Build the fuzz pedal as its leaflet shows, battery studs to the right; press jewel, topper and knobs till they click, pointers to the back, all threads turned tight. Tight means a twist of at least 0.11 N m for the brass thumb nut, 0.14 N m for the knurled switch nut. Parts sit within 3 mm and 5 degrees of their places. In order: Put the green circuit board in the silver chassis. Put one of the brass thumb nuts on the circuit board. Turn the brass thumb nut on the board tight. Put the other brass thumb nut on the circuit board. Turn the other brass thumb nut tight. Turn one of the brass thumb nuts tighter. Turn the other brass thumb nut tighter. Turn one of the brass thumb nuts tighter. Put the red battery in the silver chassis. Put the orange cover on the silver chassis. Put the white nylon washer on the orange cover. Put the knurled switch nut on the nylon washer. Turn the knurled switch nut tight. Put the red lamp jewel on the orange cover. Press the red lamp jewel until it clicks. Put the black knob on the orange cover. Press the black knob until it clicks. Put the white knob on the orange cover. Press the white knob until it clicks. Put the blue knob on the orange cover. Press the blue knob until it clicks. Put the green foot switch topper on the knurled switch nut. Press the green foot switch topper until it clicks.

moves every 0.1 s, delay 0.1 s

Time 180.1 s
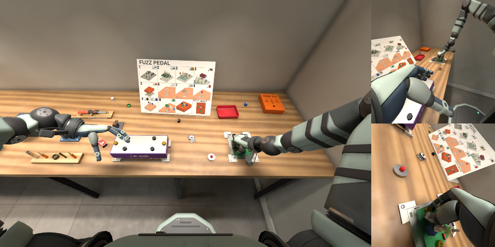C551 R558653330500600500451500587005t512528605i513554606m506537562r492535555e587540289 L438604307550567444425500433080t513510603i518411604m503411605r489410602e392529264 E500552

Rt499497500i501504500
Rt494499500i506501500
Rt489503500i510497500
Rt489506500i511495500
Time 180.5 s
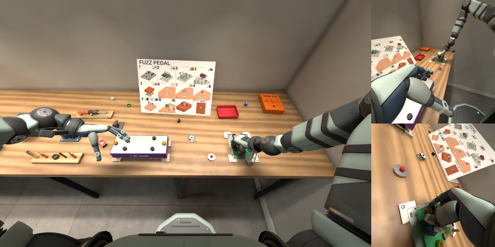C551 R559653330500600500451500587009t507525605i518556606m506537562r492535555e587540289 L438604307549567444425500433080t513510603i518411604m503411605r489410602e392529264 E500552

Rt493506500i506494500
Rt500507499i501493499
Rt505508499i496492499
Rt507508499i496492498
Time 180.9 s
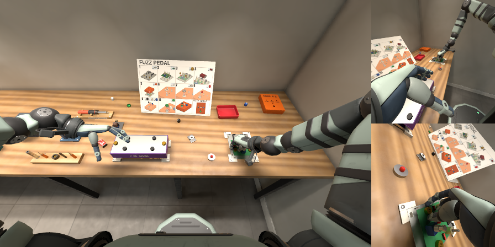C551 R559653330500600500451500587000t502533604i523548605m506537562r492535555e587540289 L438604307550567444425500433080t513510603i518411604m503411605r489410602e392529264 E500552

Rt507504500i497496499
Ri497497499
Rt507503499
Rt507504498i496497498
